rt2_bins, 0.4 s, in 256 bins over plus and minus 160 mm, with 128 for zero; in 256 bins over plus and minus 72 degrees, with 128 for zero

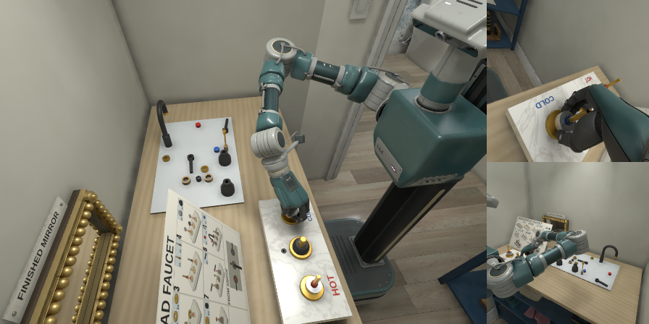R 392 86 83, 1 2 -100, -49 87 1, 30, tips 14 25 124, 24 69 125, 6 70 126, -10 42 56, -22 42 51. Base. Camera 566 456 717, -7 -67 -74, -99 12 -2

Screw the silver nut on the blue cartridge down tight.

0 128 128 127 128 129 70 215 128 128 128 128 127 128 128 128 128 128 129 127 128 128 128 128 128 128
